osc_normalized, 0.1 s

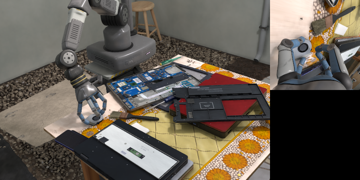R 334 -379 752, 51 10 -85, 73 -57 38, 41, tips 0 -43 123, 10 0 116, 0 11 116, -51 0 122. Camera 1120 -898 1410, -64 57 -52, 70 71 -7

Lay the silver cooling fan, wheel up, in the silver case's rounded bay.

[0.002, -0.003, 0.037, 0.000, 0.000, 0.000, 0.62, 0.000, 0.000, 0.000, 0.000, 0.000, 0.000, 0.000, 0.000, 0.000, 0.000, 0.000, 0.000]
